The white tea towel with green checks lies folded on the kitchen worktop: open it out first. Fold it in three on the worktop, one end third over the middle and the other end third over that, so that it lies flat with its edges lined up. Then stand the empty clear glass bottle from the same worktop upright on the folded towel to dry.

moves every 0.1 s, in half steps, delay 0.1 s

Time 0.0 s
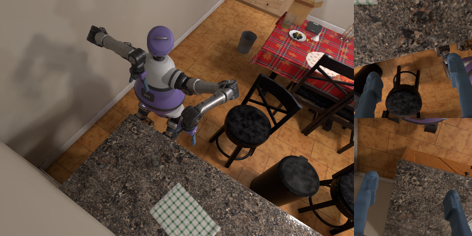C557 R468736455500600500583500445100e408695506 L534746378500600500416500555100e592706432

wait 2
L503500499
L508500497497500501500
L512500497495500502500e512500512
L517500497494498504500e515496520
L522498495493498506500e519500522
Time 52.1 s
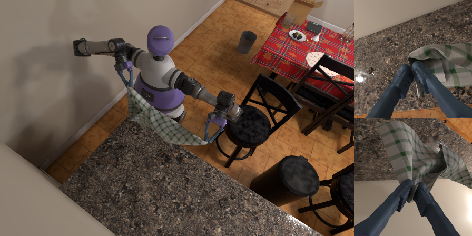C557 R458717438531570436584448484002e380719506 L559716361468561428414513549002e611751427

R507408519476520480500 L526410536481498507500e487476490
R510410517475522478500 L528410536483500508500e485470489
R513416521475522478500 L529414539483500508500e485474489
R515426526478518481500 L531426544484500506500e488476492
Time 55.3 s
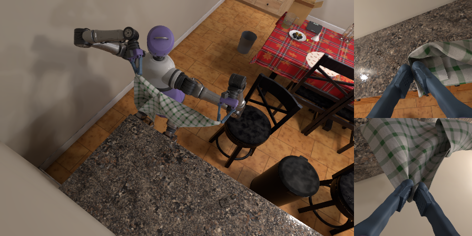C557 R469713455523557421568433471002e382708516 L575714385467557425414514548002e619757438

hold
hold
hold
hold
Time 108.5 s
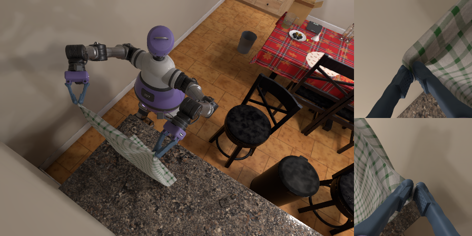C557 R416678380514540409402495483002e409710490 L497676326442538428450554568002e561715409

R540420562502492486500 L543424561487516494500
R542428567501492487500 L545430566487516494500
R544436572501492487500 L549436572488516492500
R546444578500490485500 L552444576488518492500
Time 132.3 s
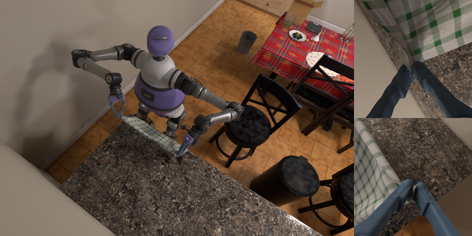C557 R443758413516566427402501480002e374737504 L529766363451571449555570545002e617757434

R454504436491506509500 L460502432493496497500
R445510423491506509500 L449504418491496496500
R444508424491506511500 L451504419491496496500e449468447
R445504427489506510500 L454502422491496496500e450466451
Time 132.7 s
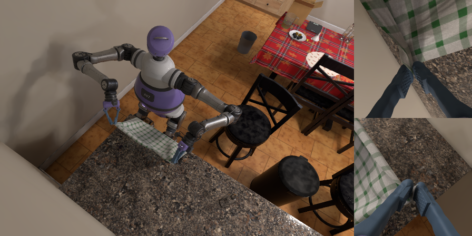C557 R433759398509562422402494483002e376739500 L519767348454569445555571543002e607751422

R446504425489506510500 L455500420491496496500e446466454
R444504424489506510500 L453502420491496496500
R444502424488506512500 L453498420489494495500
R445494427488506512500e526498472 L452490421489494495500
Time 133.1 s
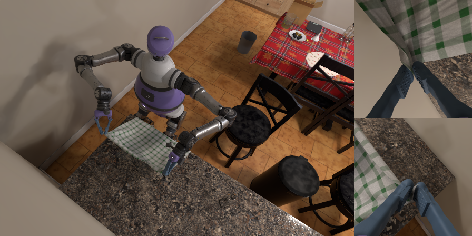C557 R423759383503557418402487487002e379741496 L509767333456568441556572541002e598746415

R446486430489506510500e528496473 L453480424490496498500
R451478439491506511500 L460474432490496498500
R457474445491506511500 L466470439491496496500
R460466452491506509500 L468466444491496496500
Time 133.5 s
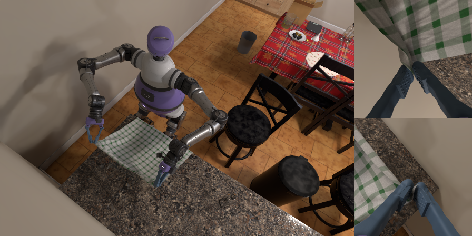C557 R414756369497551414403479491002e385741490 L499762318459565435557573538002e583741406

R463464455491506509500 L471462448493496497500
R464460458491506509500 L474456451493496497500
R466454458491506509500 L475452454493496497500
R465452460491506509500 L475450454493496497500
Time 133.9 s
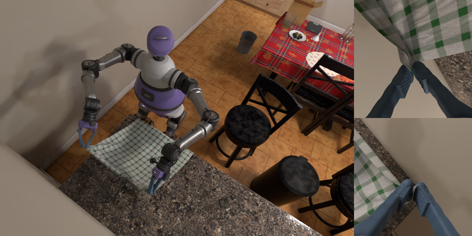C557 R406746358491544411404473497002e395739483 L491752306462562432558574535002e565737401

R467452461491506509500 L476450452493496497500
R467452461492506507500 L476450452491496496500
R468456464492504507500 L478454457491496496500
R477474479495504506500 L490472474495496498500
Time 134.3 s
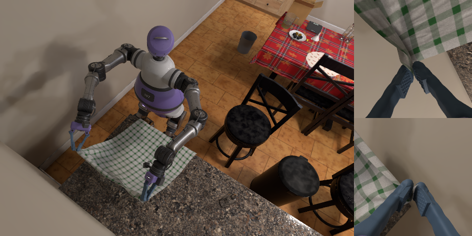C557 R401737350487539409405469500002e404737478 L486742297464560428558574533002e552734400

hold
R492498499 L504500495
hold
hold
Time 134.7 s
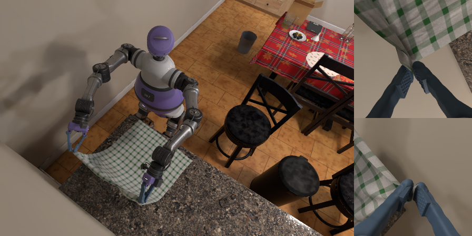C557 R400734348486537408405468502002e411736476 L485740295465559427558574532002e544732400

hold
hold
hold
hold
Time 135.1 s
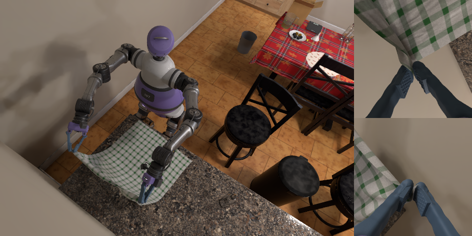C557 R400734348486537408405468502002e411736476 L485740295465559427558574532002e544732400

hold
hold
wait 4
R492538499498502499500 L498532484500492509500e502510496
R492574494497504497500 L489562471502486521500
